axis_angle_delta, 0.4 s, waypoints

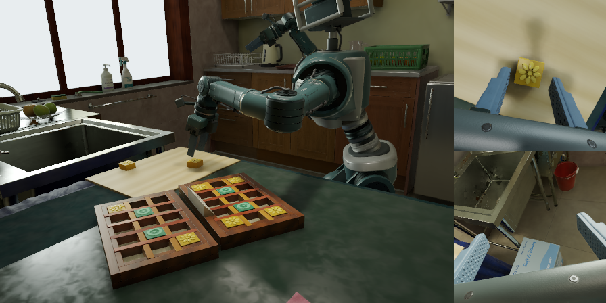R 401 -318 351, 84 16 -51, 12 -99 -11, 110. L 419 342 65, 32 -6 -95, -18 -98 0, 49. Base. Camera -9 1340 391, 30 -91 -30, -95 -30 -4

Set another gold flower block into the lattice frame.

right position: 0.0 0.0 0.0
left position: 0.9 -0.1 -2.9; rotation: 0.08 1.00 -0.04 0.5
base: 0.0 0.0 0.0
